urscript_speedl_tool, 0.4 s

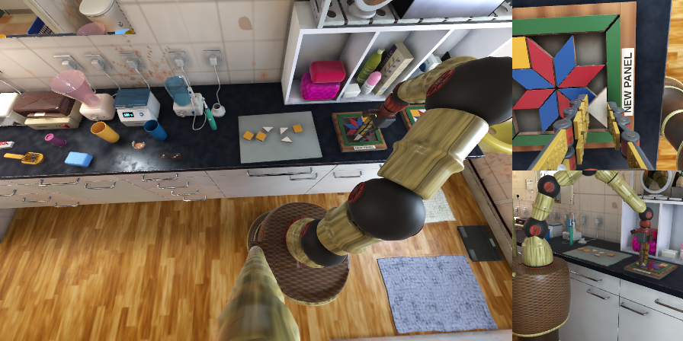R 536 749 481, -1 100 0, 6 0 -100, 26. Camera 813, 0 93 36, 100 0 0

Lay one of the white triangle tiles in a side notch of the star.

speedl(in_tool([0.057, 0.005, 0.008, 0.00, 0.00, 0.00]), a=5)
rq_move(210)
